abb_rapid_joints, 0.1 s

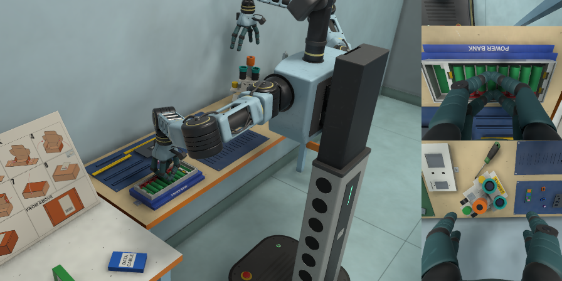R joints 123 45 -106 82 -68 101 126, 511 -256 317, 0 0 -100, 0 100 0, 112, tips 19 -66 131, 19 66 131, -19 66 131, -19 -66 131. L joints 85 98 -104 126 -101 74 120, 328 392 45, 0 0 -100, 0 100 0, 0, tips 18 4 131, 19 -6 132, -19 -2 130, -19 8 131. Torso joints 634. Base. Camera -564 1216 901, 56 -66 -51, -75 -66 3
T_ROB_R: MoveAbsJ [122.9,44.8,-105.6,81.8,-68.3,101.2,126.1], vmax, fine, tool0;
T_ROB_R: g_MoveTo 111.7;
T_ROB_R: Set_thumb [18.6,-65.9,131.1];
T_ROB_R: Set_index [18.6,65.7,131.2];
T_ROB_R: Set_middle [-18.6,65.7,131.2];
T_ROB_R: Set_ring [-18.6,-65.7,131.2];
T_ROB_L: MoveAbsJ [84.7,97.8,-103.7,126.1,-101.0,74.3,119.8], vmax, fine, tool0;
T_ROB_L: g_MoveTo 0.0;
T_ROB_L: Set_thumb [18.4,4.1,130.6];
T_ROB_L: Set_index [18.6,-6.2,131.8];
T_ROB_L: Set_middle [-18.6,-2.4,129.7];
T_ROB_L: Set_ring [-18.6,8.0,131.1];
Set_torso [634.1];
Set_base [0.0,0.0,0.0];

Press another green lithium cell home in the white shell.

T_ROB_R: MoveAbsJ [122.8,44.7,-105.6,81.8,-68.3,101.1,126.0], vmax, fine, tool0;
T_ROB_L: Set_thumb [18.4,-8.6,124.4];
T_ROB_L: Set_index [18.6,15.4,120.0];
T_ROB_L: Set_middle [-18.6,14.3,120.6];
T_ROB_L: Set_ring [-18.6,-11.4,120.5];
Set_base [0.0,0.1,0.0];
